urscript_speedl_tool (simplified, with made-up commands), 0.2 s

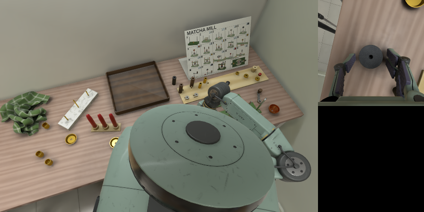R 178 913 424, -26 95 -17, -54 0 84, 75. Base. Camera 941, -1 86 51, 100 1 0

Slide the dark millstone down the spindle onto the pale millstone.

speedl(in_tool([0.000, 0.000, 0.000, 0.00, 0.00, 0.00]), a=5)
rq_move(152)
set_base([0.000, 0.000, 0.00])
